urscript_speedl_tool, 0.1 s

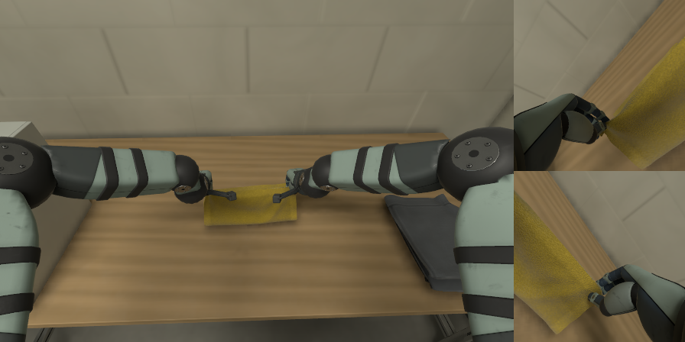R 104 544 486, 0 99 13, -13 -13 98, 0, tips 16 37 102, 19 50 105, 5 49 105, -11 43 102. L -142 537 473, -2 99 15, 12 15 -98, 0, tips 10 -42 100, 19 -46 105, 1 -47 106, -11 -40 103. Base. Head 0 43. Camera 661, 0 69 73, 100 0 0

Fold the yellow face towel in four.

speedl(in_tool([-0.006, 0.083, 0.050, -0.06, -0.01, 0.02]), a=5) # right
rq_move(255) # right
set_thumb([0.000, 0.000, 0.000]) # right
set_index([0.000, 0.000, 0.000]) # right
set_middle([0.000, 0.000, 0.000]) # right
set_ring([0.000, 0.000, 0.000]) # right
speedl(in_tool([0.011, -0.075, 0.057, 0.04, 0.04, -0.01]), a=5) # left
rq_move(255) # left
set_thumb([0.000, 0.000, 0.000]) # left
set_index([0.000, 0.000, 0.000]) # left
set_middle([0.000, 0.000, 0.000]) # left
set_ring([0.000, 0.000, 0.000]) # left
set_base([0.000, 0.000, 0.00])
set_head([0.00, 0.00])
